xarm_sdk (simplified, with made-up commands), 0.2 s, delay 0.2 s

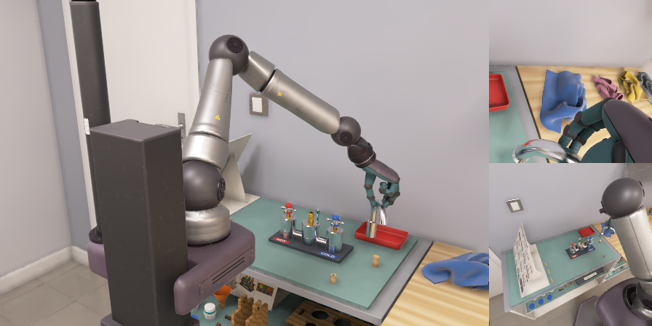R 534 -240 228, 0 1 -100, 64 -77 0, 14, tips 15 31 124, 24 61 125, 7 59 126, -10 41 57, -21 41 52. Base. Camera -608 -609 724, 77 56 -32, 58 -81 -1
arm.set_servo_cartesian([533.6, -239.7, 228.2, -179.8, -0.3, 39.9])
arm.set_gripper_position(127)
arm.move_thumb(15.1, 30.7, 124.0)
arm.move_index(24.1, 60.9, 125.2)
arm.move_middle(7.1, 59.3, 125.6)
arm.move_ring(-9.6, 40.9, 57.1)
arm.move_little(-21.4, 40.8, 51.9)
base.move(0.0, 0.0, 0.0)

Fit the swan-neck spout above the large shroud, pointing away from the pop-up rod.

arm.set_servo_cartesian([530.2, -137.1, 278.3, -180.0, 0.1, 21.3])
arm.set_gripper_position(3)
arm.move_thumb(17.1, 50.7, 117.3)
arm.move_index(22.5, 51.5, 122.1)
arm.move_middle(6.0, 48.6, 121.0)
arm.move_ring(-10.4, 41.6, 56.6)
arm.move_little(-21.0, 40.5, 52.1)
